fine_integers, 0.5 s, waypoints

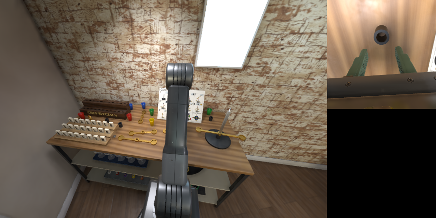R 589 -36 856, -1 -1 -100, 100 -2 -1, 51. Base. Head 9 36. Camera -81 13 1487, 80 12 -58, 15 -99 0
58870,-3610,85556,22396,22017,-193,5053,0,0,0,1489,6196

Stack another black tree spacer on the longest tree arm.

59198,-1391,84813,22254,22231,10,5053,-4,1,0,1492,6195
